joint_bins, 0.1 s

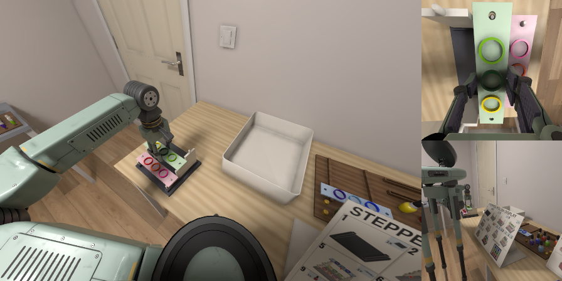R joints -91 101 79 118 75 95 96, 584 211 904, 0 0 -100, -82 57 0, 49. Torso joints 618. Base. Camera 236 4 1348, 69 3 -73, 5 -100 0

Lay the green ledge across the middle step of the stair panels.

128 127 129 129 130 126 128 84 128 128 128 128
